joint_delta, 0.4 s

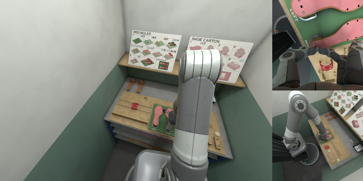R joints -9 33 -20 133 32 21 -20, 431 -62 888, 0 0 -100, 88 -48 0, 5, tips 0 -16 158, 30 114 166, 0 12 160, -30 113 166. Torso joints 841. Base. Camera 19 169 1710, 67 10 -73, 15 -99 0

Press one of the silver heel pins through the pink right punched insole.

R496496497503498502502495t500501499i500505496m500496498r500500500 B500500500
